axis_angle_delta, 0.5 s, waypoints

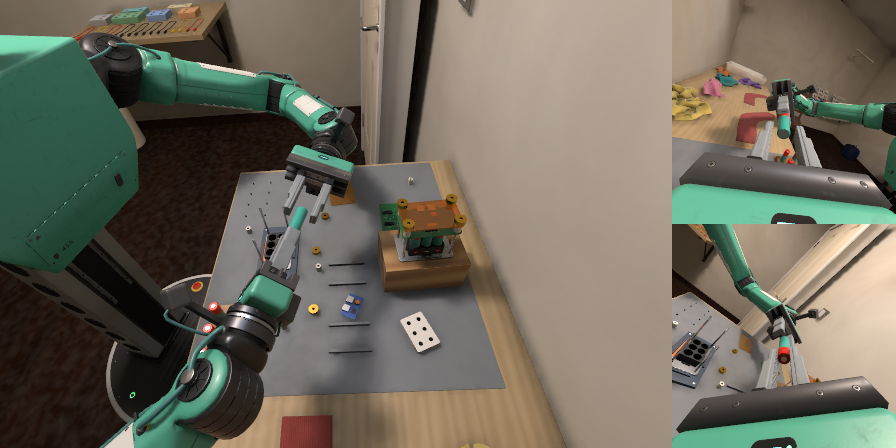R 547 -30 233, 1 100 -1, 54 0 84, 17. L 548 32 232, -1 -100 -1, -97 1 26, 31. Base. Camera 707 -287 592, -21 63 -75, 97 24 -7

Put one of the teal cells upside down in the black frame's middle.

right position: 0.0 0.0 0.0; gripper: 0.0
left position: 0.0 0.0 0.0; rotation: 0.04 0.37 0.93 0.1; gripper: 0.0
base: 0.0 0.0 0.0
